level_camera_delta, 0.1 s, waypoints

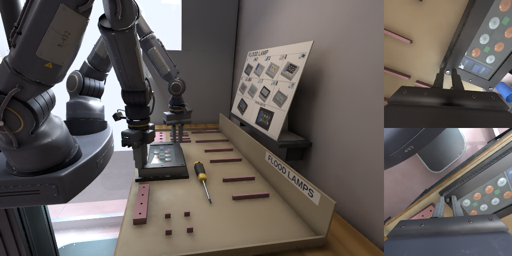R -159 299 566, 0 100 0, 38 0 93, 18. L -58 299 787, 0 100 0, -88 0 -47, 18. Base. Camera 365, 1 30 95, 100 -2 0

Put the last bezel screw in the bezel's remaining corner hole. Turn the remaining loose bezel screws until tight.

R500500500500439500500 L500500500500440500500 B500500500
